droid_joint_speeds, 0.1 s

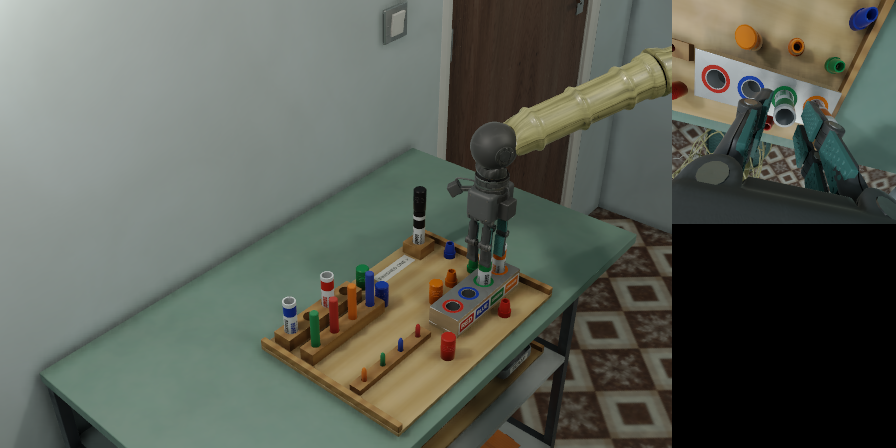R joints 110 50 62 111 98 74 -120, 696 -229 131, 0 0 -100, -5 -100 0, 35. Torso joints 653. Camera 42 979 1105, 54 -63 -56, -77 -64 -3

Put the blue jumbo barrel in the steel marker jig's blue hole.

[0.06, -0.28, 0.10, -0.22, 0.20, 0.09, 0.02, 0.68, -0.001]
